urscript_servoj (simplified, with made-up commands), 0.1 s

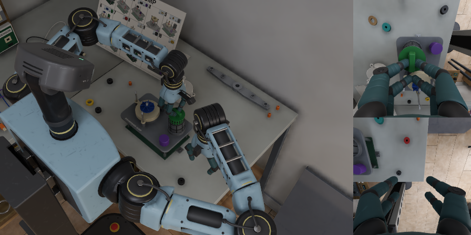R joints 80 70 -71 136 -86 99 -25, 343 -225 202, 0 0 -100, 0 -100 0, 55, tips 19 -36 131, 19 36 131, -19 35 131, -19 -36 131. L joints 101 15 -100 94 -80 84 -103, 433 -3 182, 0 3 -100, -100 1 0, 6, tips 19 11 130, 19 -12 131, -19 -6 128, -19 5 128. Torso joints 749. Base. Camera -145 -567 1230, 43 41 -81, 68 -73 0
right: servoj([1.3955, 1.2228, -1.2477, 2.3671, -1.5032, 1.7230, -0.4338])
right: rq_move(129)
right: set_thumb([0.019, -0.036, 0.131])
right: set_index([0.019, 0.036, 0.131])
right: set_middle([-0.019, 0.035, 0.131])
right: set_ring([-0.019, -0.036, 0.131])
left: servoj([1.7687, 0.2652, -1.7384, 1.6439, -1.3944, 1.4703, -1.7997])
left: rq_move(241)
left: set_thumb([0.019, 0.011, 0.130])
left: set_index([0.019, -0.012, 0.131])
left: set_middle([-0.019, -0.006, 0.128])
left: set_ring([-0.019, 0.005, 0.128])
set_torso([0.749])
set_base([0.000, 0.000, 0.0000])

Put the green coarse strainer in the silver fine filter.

right: rq_move(128)
right: set_middle([-0.019, 0.036, 0.131])
left: servoj([1.7565, 0.2641, -1.7475, 1.6448, -1.4072, 1.4578, -1.7976])
left: rq_move(255)
left: set_thumb([0.019, -0.001, 0.125])
left: set_index([0.019, 0.009, 0.121])
left: set_middle([-0.019, 0.007, 0.121])
left: set_ring([-0.019, -0.007, 0.121])
